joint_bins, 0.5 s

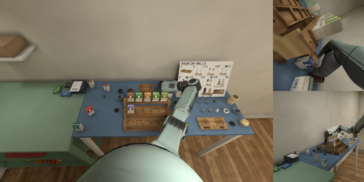R joints 29 41 53 56 -94 -124, 730 -150 102, 49 18 -85, -3 98 19, 31, tips 20 22 148, 19 90 150, 8 53 90, -13 49 80. Torso joints 722. Base. Head 5 50. Camera 106 6 837, 64 5 -77, 8 -100 0

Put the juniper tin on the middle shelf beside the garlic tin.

128 128 118 128 134 120 45 128 134 128 129 122 128 128 128 128 128 128 128 128 128 128 128 128 128
